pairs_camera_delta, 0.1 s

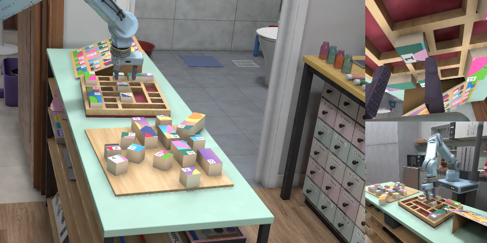R -221 -158 2087, -14 80 58, -97 0 -24, 48. Base. Camera 763, 10 -92 -39

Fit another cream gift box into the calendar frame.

position x=+17 y=+5 z=-39 rotation rx=-2.1 ry=-0.7 rz=-0.7 | base forward=+0 left=+0 turn_left=+0.0
